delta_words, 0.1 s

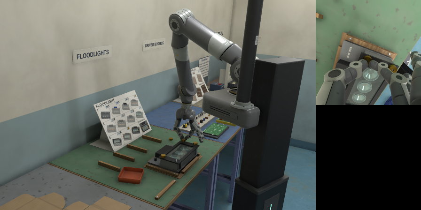R 182 716 1663, 1 100 -1, 98 -1 -19, 2, tips 0 -14 176, 30 103 173, 0 11 179, -30 100 174. Base. Camera 830, 1 31 95, 100 -4 0

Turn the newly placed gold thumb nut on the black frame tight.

R left 2 down 2 away 2 cw 26 close 2t500519491i500498501m500470484r500495502 B500500500
